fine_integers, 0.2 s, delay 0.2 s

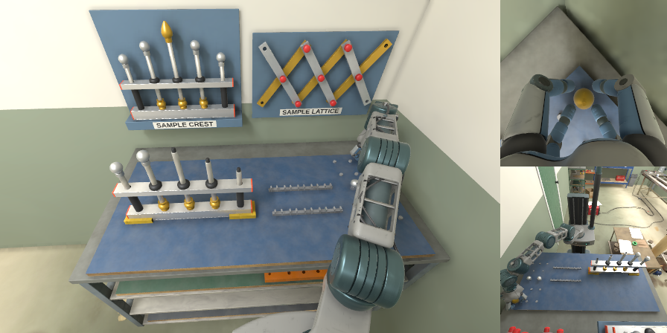R 735 -395 54, 25 -24 -94, -97 -6 -24, 48, tips 0 -33 158, 33 0 157, 0 33 157, -34 0 158. Base. Head -4 43. Camera 23 157 683, 73 -5 -68, -6 -100 0
73515,-39489,5365,-22178,21547,-5429,4757,0,-3343,15758,3341,0,15735,0,3314,15713,-3383,0,15777,0,0,0,-645,7488

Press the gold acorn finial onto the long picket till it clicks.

73494,-39491,5379,-22174,21535,-5451,3848,0,-2843,15758,2841,0,15735,0,2914,15713,-2783,0,15777,2,1,4,-649,7488
